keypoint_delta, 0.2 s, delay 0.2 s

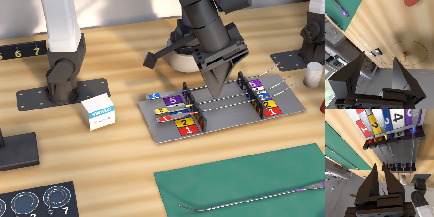R 122 712 833, 45 87 -20, -11 27 96, 16. L 450 679 802, 13 86 -50, 58 34 74, 75. Camera 785, 2 67 74, 100 -3 0

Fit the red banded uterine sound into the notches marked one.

R505506514509496505497500501
